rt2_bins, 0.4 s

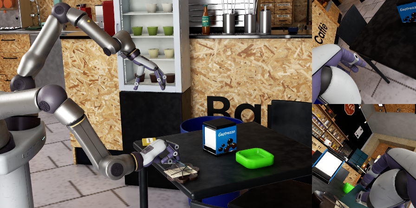R 725 -246 802, 66 47 -58, 48 33 81, 0, tips 17 46 137, 23 60 138, 5 59 138, -11 28 71. L 582 304 942, 0 0 -100, -100 0 0, 106, tips 17 12 136, 28 -115 137, 6 -116 138, -18 -116 134. Camera 844 -1877 1434, -10 96 -25, 99 10 -4

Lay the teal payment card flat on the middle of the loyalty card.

0 128 128 128 128 128 128 242 128 123 128 129 133 128 128 133 128 128 128 131 128 128 128 128 128 128 0 128 128 128 128 128 128 128 128 128 128 128 128
